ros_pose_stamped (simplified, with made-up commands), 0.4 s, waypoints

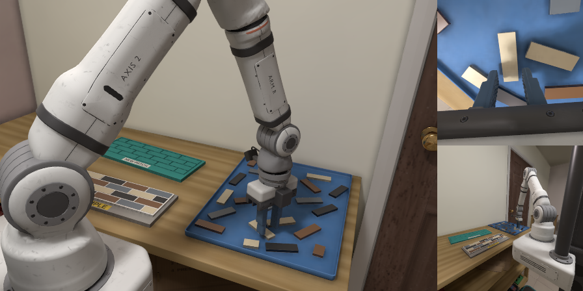R 420 -250 34, 0 0 -100, 86 -51 0, 32. Base. Camera -263 -399 549, 84 34 -42, 39 -92 4
pose: {position: {x: 0.4204, y: -0.2503, z: 0.0341}, orientation: {x: 0.870, y: 0.493, z: 0.000, w: 0.001}}
gripper: {position: 0.0320}
base: {forward: 0.0000, left: 0.0000, turn_left: 0.000}

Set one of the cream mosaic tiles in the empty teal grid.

pose: {position: {x: 0.4208, y: -0.2505, z: 0.0265}, orientation: {x: 0.870, y: 0.493, z: 0.000, w: 0.001}}
base: {forward: -0.0001, left: 0.0000, turn_left: 0.001}
